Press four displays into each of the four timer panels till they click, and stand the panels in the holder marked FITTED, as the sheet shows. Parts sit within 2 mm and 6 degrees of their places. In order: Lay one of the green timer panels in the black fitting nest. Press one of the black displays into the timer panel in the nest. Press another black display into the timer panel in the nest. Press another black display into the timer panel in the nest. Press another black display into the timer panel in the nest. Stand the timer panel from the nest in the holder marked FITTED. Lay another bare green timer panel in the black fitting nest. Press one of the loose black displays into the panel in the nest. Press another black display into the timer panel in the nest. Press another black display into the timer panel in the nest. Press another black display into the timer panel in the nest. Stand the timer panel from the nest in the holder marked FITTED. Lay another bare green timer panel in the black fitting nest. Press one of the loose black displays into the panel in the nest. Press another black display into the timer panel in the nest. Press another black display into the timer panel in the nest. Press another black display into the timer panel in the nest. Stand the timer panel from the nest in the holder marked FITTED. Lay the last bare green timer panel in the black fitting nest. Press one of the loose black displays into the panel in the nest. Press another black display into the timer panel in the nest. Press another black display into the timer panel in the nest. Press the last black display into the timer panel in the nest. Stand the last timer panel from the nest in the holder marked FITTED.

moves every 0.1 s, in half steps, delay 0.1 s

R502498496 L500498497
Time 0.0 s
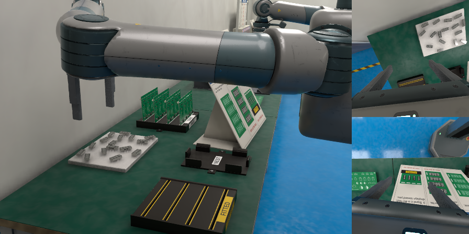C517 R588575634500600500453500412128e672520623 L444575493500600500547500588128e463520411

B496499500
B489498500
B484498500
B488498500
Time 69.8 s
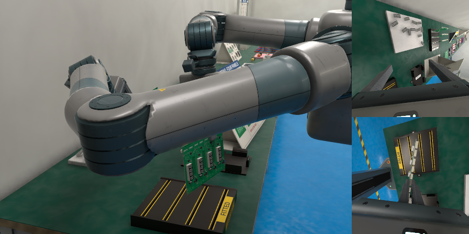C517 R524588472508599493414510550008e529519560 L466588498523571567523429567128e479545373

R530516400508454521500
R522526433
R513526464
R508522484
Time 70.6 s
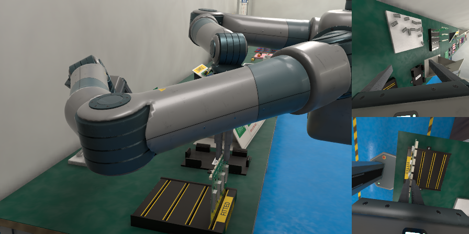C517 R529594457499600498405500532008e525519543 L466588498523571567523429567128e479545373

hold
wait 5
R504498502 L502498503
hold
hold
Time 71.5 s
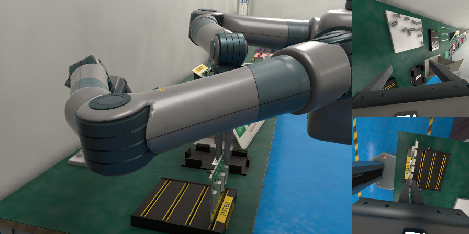C517 R529594457499600498405500532008e525519543 L466588498523571567523429567128e479545373

hold
hold
R504504502
R506512505
R506516505
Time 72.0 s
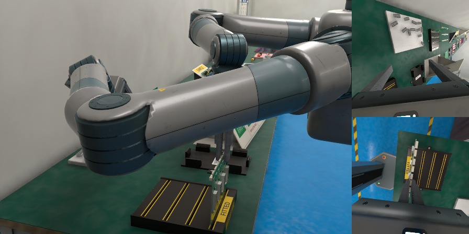C517 R529595458499600498405500532008e525520543 L466588498523571567523429567128e479545373

R503516505
R503512505
R503510505
R506510501
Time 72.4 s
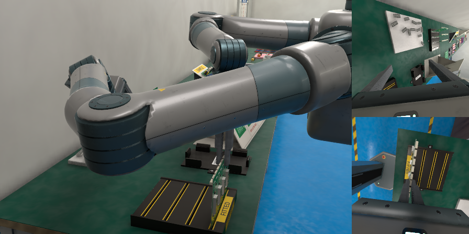C517 R529598458499600498405500532008e525521544 L466588498523571567523429567128e479545373

R505510497503500500500
R505512494504500499500
R508512494504500499500
R507512495
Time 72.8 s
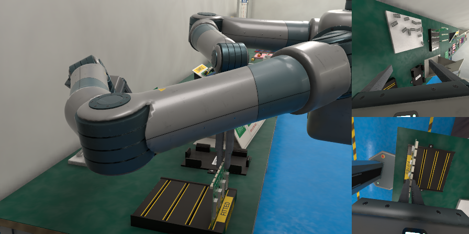C517 R529600458499600500405499532008e524522542 L466588498523571567523429567128e479545373

R508512497
hold
hold
hold
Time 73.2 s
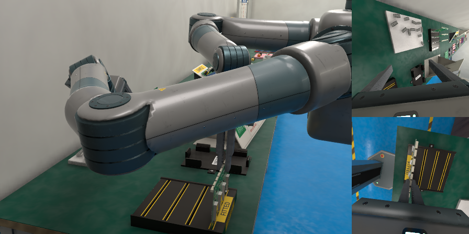C517 R530601457498600501405498532008e524522541 L466588498523571567523429567128e479545373

R506508501499500498522 L503498500
hold
hold
hold
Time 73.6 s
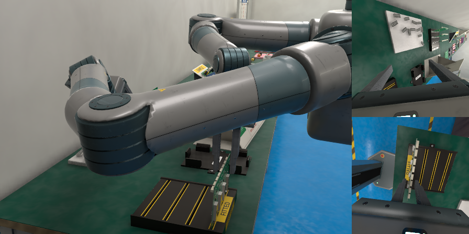C517 R530602457499600500405499532030e524523541 L466588498523571567523429567128e479545373

hold
hold
R503472500
R501446504
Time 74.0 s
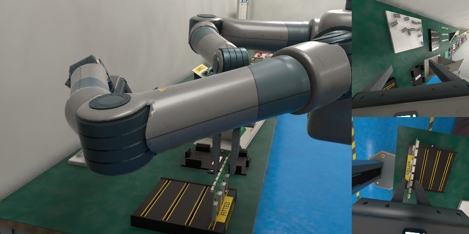C517 R530601457499600500405499532030e524523541 L466588498523571567523429567128e479545373

R497428527
R490428556
R480444597500500497500
R472462630
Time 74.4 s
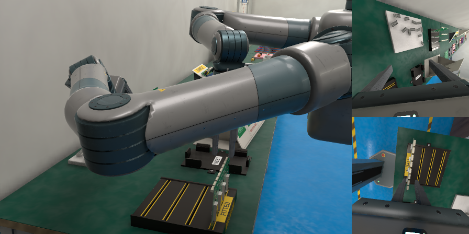C517 R527589468499600500405499532030e526516549 L466588498523571567523429567128e479545373

R468478652
R467488661 L503498505
R466490663 L512502524
R465492662500500497500 L524506552
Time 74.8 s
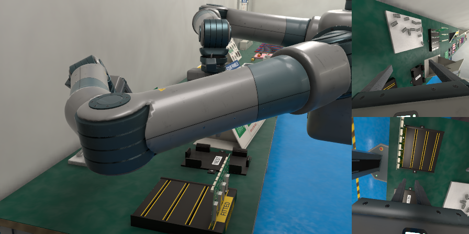C517 R522587491500600500405500532030e536516574 L466588499522571567523429567128e478545374

R468492662 L537514591e471510574
R469492664 L549518622e463512604
R470492666 L556522642e463516624
R472492664502500499500 L559524647e467520631
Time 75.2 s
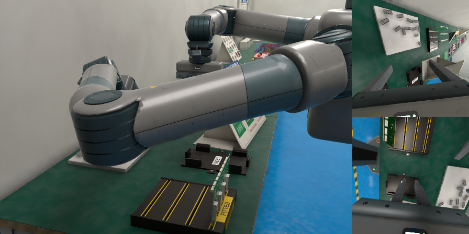C517 R516586518501600499405502532030e550517596 L473591517523571567523429567128e473547388

R473490663 L553520631
R475490662500500497500 L546516610
R476490664 L535510581
R479490664e584504563 L525506556
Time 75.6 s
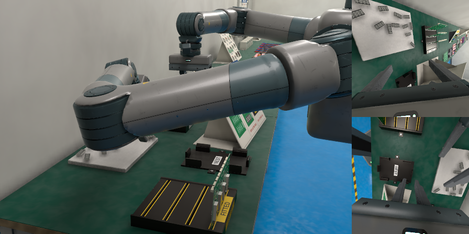C517 R511585548503600499405503532030e565518610 L481595538523571567523430567128e470550407

R482492665500500500500e581502556 L515502531
R484492665
R486492664502500499500
R486490664502500499500
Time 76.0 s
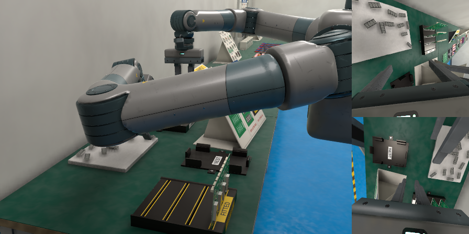C517 R508584576504600498405504532030e578519619 L482595541523571567523429567128e469550410

R486490664
R489490665502500499500
R492490665502500499500
R492492665502500499500
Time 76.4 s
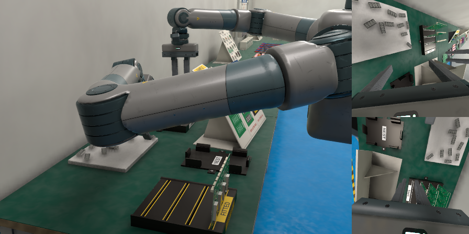C517 R506582603505600498405505532030e585520623 L482595541523571567523429567128e469550410

R492492665502500499500e503494500
R491496661
R492504641
R493514615503500500500
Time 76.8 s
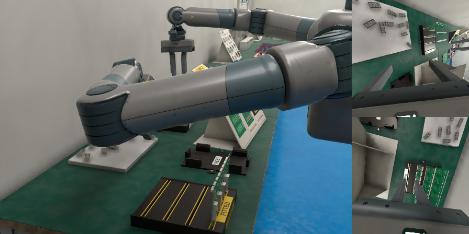C517 R504583629506600497405506532030e586520623 L482595541522571567523429567128e469550410

R495526577
R497528544
R497522517
hold
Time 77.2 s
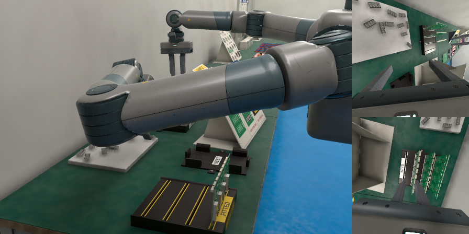C517 R504587637506600497405506532030e584522622 L482595541523571567523429567128e469550410

hold
R500498497
hold
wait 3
R499496496 L502498496
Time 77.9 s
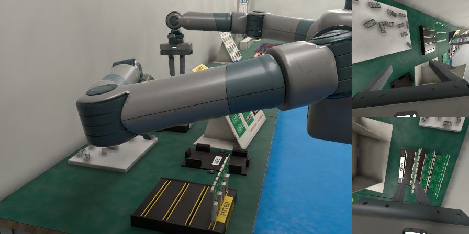C517 R504587637505600498405506532030e584522622 L482595541523571567523429567128e469550410

hold
hold
L500498497
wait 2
B503499500
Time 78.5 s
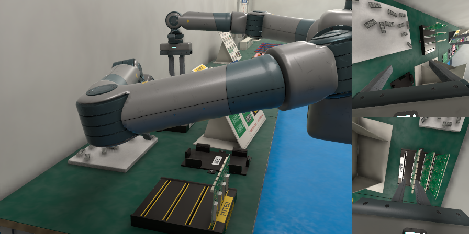C517 R503587637505600498405506532030e584522622 L482595540523571567523429567128e469550410

B510497500
B515495500
B514495500
hold
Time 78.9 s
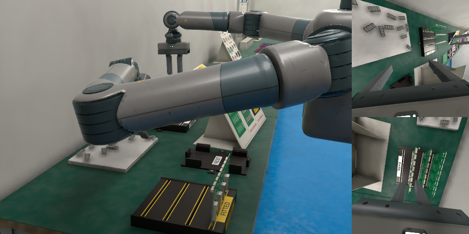C517 R499588641506600498405506532030e580522626 L478596544523571567523429567128e466550414

hold
hold
hold
hold
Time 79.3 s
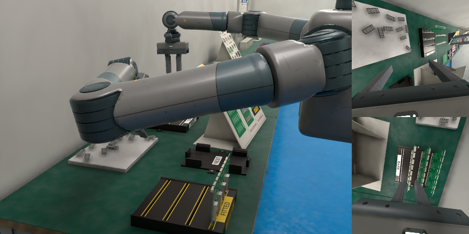C517 R500587641505600498405505532030e581522626 L479595544522571567523429567128e466550414

L497504502
hold
hold
R504494495
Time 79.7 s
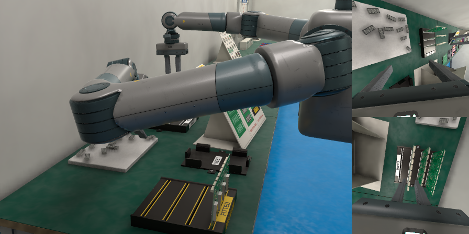C517 R499587641505600498405506532030e580522626 L478596545523571567523429567128e466550414

hold
hold
hold
hold
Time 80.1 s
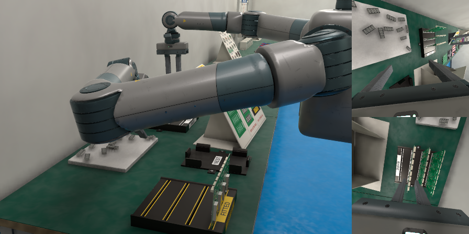C517 R499587641505600498405506532030e580522626 L478596544523571567523429567128e466550414

R505522497
R508544497
R509564499
R507564500
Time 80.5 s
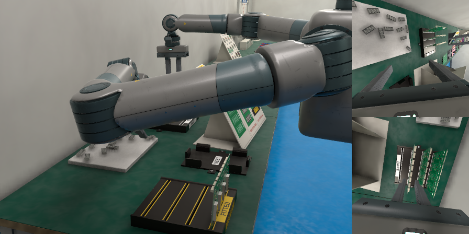C517 R500593641505600498405506532030e581525627 L478595544523571567523429567128e466550414

R506552498
R505536497
R505520497
hold
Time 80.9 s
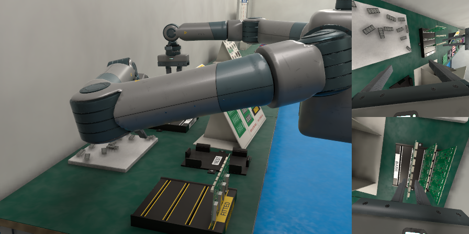C517 R501601641505600498405506532030e581529627 L478596544523571567523429567128e466550414

hold
hold
hold
R502496499500500500470
hold
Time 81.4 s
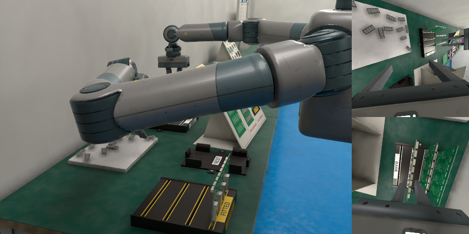C517 R501601641505600498405506532018e582529627 L478595544523571567523429567128e466550414

hold
hold
R500490497
R500476497
R499460498
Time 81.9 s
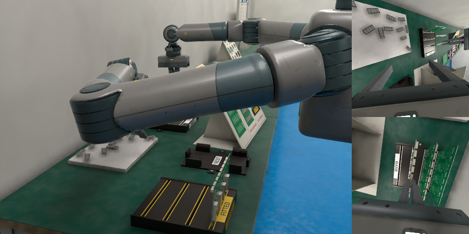C517 R501600641506600498405506532008e582528627 L478596544523571567523429567128e466550414

R499442498
R496440483499508496500
R493452456496524488500
R486472422492542481500
